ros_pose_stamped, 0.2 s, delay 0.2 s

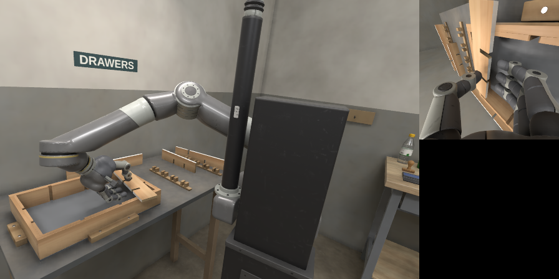R -128 550 90, 76 3 -65, -64 21 -74, 30, tips 0 -28 176, 30 26 178, 0 25 178, -30 26 178. Base. Camera -656 -46 499, 87 42 -27, 46 -88 10
pose: {position: {x: -0.1277, y: 0.5501, z: 0.0905}, orientation: {x: -0.575, y: 0.703, z: -0.251, w: 0.335}}
gripper: {position: 0.0301}
thumb: {thumb_x: 0.0000, thumb_y: -0.0279, thumb_z: 0.1759}
index: {index_x: 0.0303, index_y: 0.0256, index_z: 0.1781}
middle: {middle_x: 0.0000, middle_y: 0.0254, middle_z: 0.1784}
ring: {ring_x: -0.0303, ring_y: 0.0258, ring_z: 0.1781}
base: {forward: 0.0000, left: 0.0000, turn_left: 0.000}

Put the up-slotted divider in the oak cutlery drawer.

pose: {position: {x: -0.1194, y: 0.5477, z: 0.0852}, orientation: {x: -0.570, y: 0.692, z: -0.275, w: 0.346}}
gripper: {position: 0.0300}
thumb: {thumb_x: 0.0000, thumb_y: -0.0276, thumb_z: 0.1763}
index: {index_x: 0.0303, index_y: 0.0257, index_z: 0.1781}
middle: {middle_x: 0.0000, middle_y: 0.0256, middle_z: 0.1783}
ring: {ring_x: -0.0303, ring_y: 0.0262, ring_z: 0.1779}
base: {forward: 0.0001, left: 0.0000, turn_left: 0.000}
